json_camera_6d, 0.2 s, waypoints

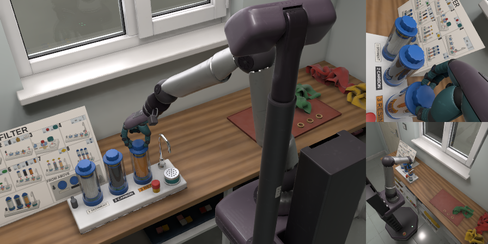R -154 74 1340, 5 79 61, -99 -5 14, 36, tips 14 20 124, 24 72 125, 6 70 125, -10 40 64, -21 39 57. Base. Camera 1868, -4 -79 -61
{"arm": {"position": [-0.154, 0.074, 1.340], "rotation": [-0.137, 0.605, -0.784, -0.990, -0.047, 0.137], "gripper": 0.036, "thumb": [0.014, 0.020, 0.124], "index": [0.024, 0.072, 0.125], "middle": [0.006, 0.070, 0.125], "ring": [-0.010, 0.040, 0.064], "little": [-0.021, 0.039, 0.057]}, "base": [0.000, 0.000, 0.000]}

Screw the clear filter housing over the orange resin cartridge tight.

{"arm": {"position": [-0.153, 0.077, 1.342], "rotation": [-0.469, 0.550, -0.691, -0.882, -0.252, 0.399], "gripper": 0.020, "thumb": [0.017, 0.041, 0.119], "index": [0.022, 0.061, 0.123], "middle": [0.006, 0.058, 0.121], "ring": [-0.010, 0.040, 0.061], "little": [-0.020, 0.039, 0.056]}, "base": [0.000, 0.000, 0.000]}
